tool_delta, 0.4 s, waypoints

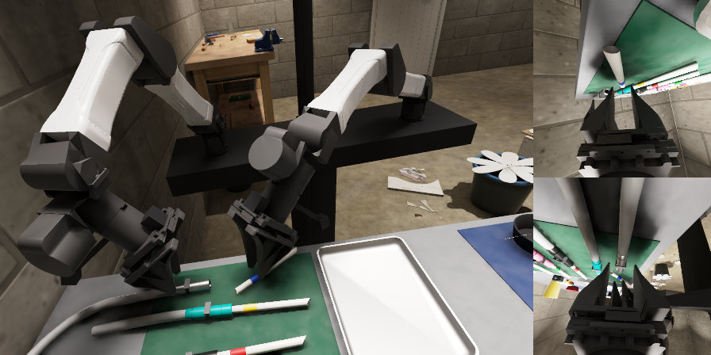R -209 395 313, 58 81 1, -11 7 99, 41. L -60 403 332, -58 64 -50, 61 -7 -79, 28. Camera 430, -6 55 84, 99 11 0

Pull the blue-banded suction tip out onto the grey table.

R474506455518509498500 L474494440493502511500
